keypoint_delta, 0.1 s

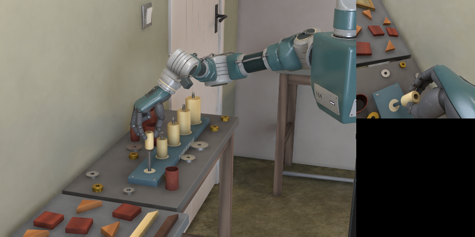R -85 616 1581, -1 100 -1, -96 -1 -28, 18, tips 15 28 124, 24 61 125, 6 62 124, -10 43 56, -22 41 51. Base. Camera 752, 0 34 94, 100 0 0

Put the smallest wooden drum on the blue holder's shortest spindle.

R500511500485499496513499505t502515495i498492497m500494497r500500500l500500500 B500500500
